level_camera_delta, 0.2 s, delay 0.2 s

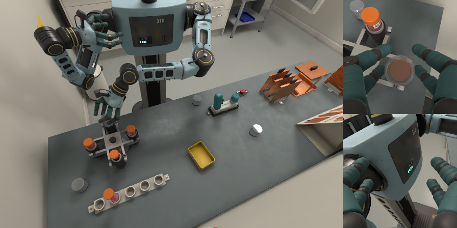R -222 353 643, 72 15 68, 62 29 -73, 85, tips 19 -51 131, 19 51 131, -19 51 131, -19 -51 131. L -266 585 376, -55 71 -44, -63 0 78, 26, tips 19 24 130, 19 -19 129, -19 -30 131, -19 29 131. Base. Camera 1541, 3 82 57, 100 -4 0

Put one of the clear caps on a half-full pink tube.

R500500500500500500499t500500500i500500499m500500499r500500499 L500482500500500500531t500513501i500482502m500492500r500508500 B500500500
